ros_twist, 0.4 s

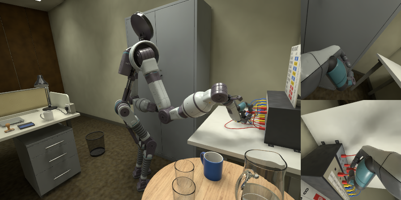R 494 -763 935, 99 -9 -9, -8 9 -99, 0, tips 24 44 133, 27 72 135, 9 56 79. L 345 -118 756, 68 -54 -49, -61 -79 1, 5, tips 24 -40 133, 26 -77 135, 8 -54 93. Base. Camera -305 -1346 1251, 30 92 -24, 94 -33 -7

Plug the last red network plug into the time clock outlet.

right_twist: {linear: {x: 0.048, y: -0.041, z: -0.013}, angular: {x: 0.03, y: 0.03, z: 0.20}}
right_gripper: {position: 0.000}
right_thumb: {thumb_x: 0.000, thumb_y: 0.000, thumb_z: 0.000}
right_index: {index_x: 0.000, index_y: 0.000, index_z: 0.000}
right_middle: {middle_x: 0.000, middle_y: 0.000, middle_z: 0.000}
left_twist: {linear: {x: 0.000, y: 0.000, z: 0.000}, angular: {x: 0.00, y: 0.00, z: 0.00}}
left_gripper: {position: 0.005}
left_thumb: {thumb_x: 0.000, thumb_y: 0.000, thumb_z: 0.000}
left_index: {index_x: 0.000, index_y: 0.000, index_z: 0.000}
left_middle: {middle_x: 0.000, middle_y: 0.000, middle_z: 0.000}
cmd_vel: {linear: {x: 0.000, y: 0.000}, angular: {z: 0.000}}
